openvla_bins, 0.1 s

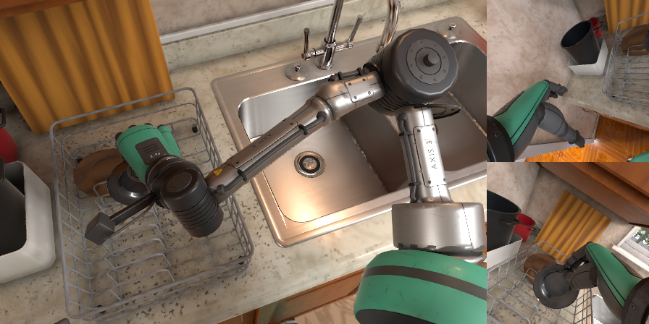R -180 5 598, -33 23 91, -43 -90 7, 0, tips 15 46 122, 20 59 126, 3 57 125, -12 53 120, -28 55 109. L -251 253 389, 1 52 85, 90 36 -23, 96, tips 15 12 123, 21 -106 124, 4 -106 125, -13 -107 122, -28 -104 102. Camera 914, -1 -52 -85

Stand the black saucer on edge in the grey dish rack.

119 137 127 132 127 130 0 128 128 128 128 127 127 128 128 128 128 129 128 128 128 128 128 128 128 128 128 128 255 128 128 128 128 128 128 128 128 128 128 128 128 128 128 128
